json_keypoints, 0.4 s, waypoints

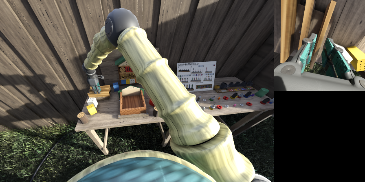R 828 156 110, -1 1 -100, -99 14 1, 25. Base. Camera 131 -23 668, 72 -20 -67, -27 -96 0
{"arm": {"points": [828.4, 154.5, 229.9, 850.0, 152.9, 109.8, 805.3, 159.3, 110.1]}, "base": [0.0, 0.0, 0.000]}

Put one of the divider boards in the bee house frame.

{"arm": {"points": [828.8, 154.7, 215.2, 849.9, 152.1, 94.9, 805.2, 158.8, 95.4]}, "base": [0.4, 0.0, 0.000]}
